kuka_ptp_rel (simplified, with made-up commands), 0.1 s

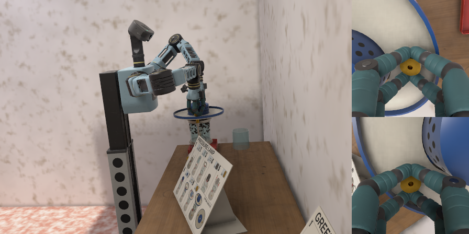R joints 101 64 -92 136 -78 82 -155, 340 -151 1087, 1 18 -98, 68 72 14, 0, tips 19 -3 129, 19 5 131, -19 3 130, -19 -4 130. L joints 139 26 -129 123 -51 50 142, 358 46 1087, -2 -18 -98, 29 94 -18, 0, tips 19 6 131, 19 -6 131, -19 -7 131, -19 5 131. Torso joints 774. Base. Camera 342 -1699 1414, -7 97 -21, 99 5 -9

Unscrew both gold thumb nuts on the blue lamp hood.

R: PTP_REL {A1 0.35, A2 -0.11, A3 -0.06, A4 0.15, A5 0.16, A6 0.16, A7 6.93}
R: GRIP(4.6)
R: SET_thumb({thumb_x -0.1, thumb_y -4.9, thumb_z -0.1})
R: SET_index({index_x 0.0, index_y 7.0, index_z 0.9})
R: SET_middle({middle_x 0.0, middle_y 6.8, middle_z 0.9})
R: SET_ring({ring_x 0.0, ring_y -6.7, ring_z 0.9})
L: PTP_REL {A1 -1.08, A2 0.84, A3 1.35, A4 -0.34, A5 -1.03, A6 1.61, A7 -5.75}
L: GRIP(4.7)
L: SET_thumb({thumb_x 0.8, thumb_y 5.9, thumb_z 1.0})
L: SET_index({index_x 0.0, index_y -5.8, index_z 0.9})
L: SET_middle({middle_x 0.0, middle_y -6.0, middle_z 1.0})
L: SET_ring({ring_x 0.0, ring_y 7.0, ring_z 1.0})
